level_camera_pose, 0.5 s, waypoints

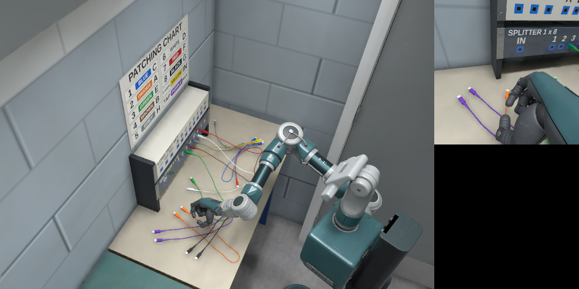R -33 1255 812, -51 83 -23, -55 -11 83, 6, tips 17 32 106, 18 62 108, 6 43 75, -10 40 66, -22 39 59. Base. Camera 1345, 3 72 69, 100 -4 0
R492814453449583477445489583006t500500500i500500500m500500500r500500500l500500500 B500500500

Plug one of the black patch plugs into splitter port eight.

R493828438456583467430491570005
